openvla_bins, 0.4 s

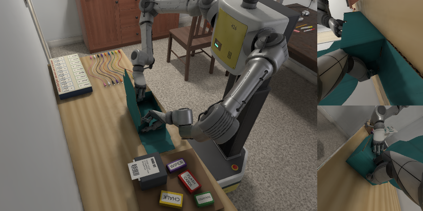R -121 -45 1310, -29 83 47, 33 55 -77, 5, tips 19 50 132, 25 70 134, 6 71 134, -11 47 60. L -82 117 1155, -79 61 4, 44 62 -64, 0, tips 17 -42 133, 26 -57 134, 6 -55 134, -11 -46 60. Base. Camera 911, 3 -72 -69

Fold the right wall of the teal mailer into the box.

129 129 129 162 135 137 0 127 129 128 128 128 128 128 127 128 128 128 128 128 128 128 128 128 128 0 128 128 128 128 128 128 128 128 128 128 128 128 128 128 128
